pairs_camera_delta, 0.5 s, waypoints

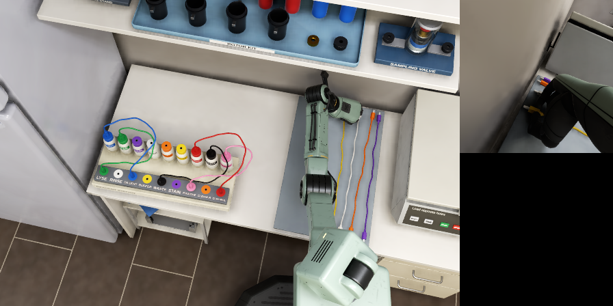R 440 -152 2003, 7 17 98, 97 20 -11, 0, tips 23 41 128, 25 68 130, 8 52 77, -13 50 69. Base. Camera 2530, -2 -41 -91

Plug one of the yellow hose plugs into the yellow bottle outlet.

position x=+0 y=-11 z=-26 rotation rx=-0.5 ry=-0.2 rz=-0.5 thumb thumb_x=+4 thumb_y=+24 thumb_z=-15 index index_x=+5 index_y=-22 index_z=-14 middle middle_x=+0 middle_y=+2 middle_z=-1 ring ring_x=+0 ring_y=+1 ring_z=-1 | base forward=+0 left=+0 turn_left=+0.0
